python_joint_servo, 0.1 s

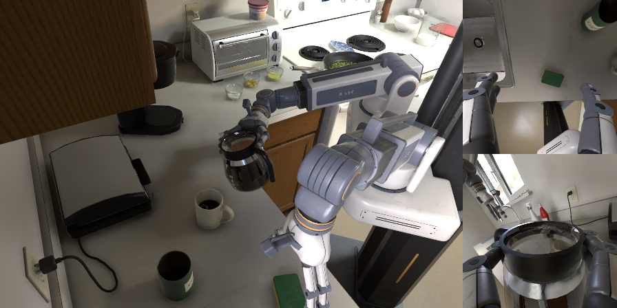R joints -23 79 6 96 -62 9, 458 237 204, 9 100 -1, 93 -9 -36, 94, tips 0 -52 146, 12 57 146, -12 62 147. L joints 64 115 95 0 -110 64, 263 612 263, 4 8 -100, 63 -78 -4, 126, tips 0 75 145, 12 -74 147, -12 -74 147. Torso joints 691. Camera 297 930 825, 19 -71 -68, -96 -28 2
right.servo_j([-0.400, 1.380, 0.006, 1.667, -1.088, 0.150])
right.gripper.move(0.094)
right.move_thumb(0.000, -0.052, 0.146)
right.move_index(0.012, 0.057, 0.146)
right.move_middle(-0.012, 0.062, 0.147)
left.servo_j([1.124, 2.012, 0.095, 0.003, -1.917, 1.124])
left.gripper.move(0.126)
left.move_thumb(0.000, 0.075, 0.145)
left.move_index(0.012, -0.074, 0.147)
left.move_middle(-0.012, -0.074, 0.147)
torso.move(0.691)

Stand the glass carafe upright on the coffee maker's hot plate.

right.servo_j([-0.329, 1.374, 0.009, 1.661, -1.133, 0.005])
right.gripper.move(0.080)
right.move_thumb(0.000, -0.021, 0.142)
right.move_index(0.012, 0.029, 0.146)
right.move_middle(-0.012, 0.033, 0.148)
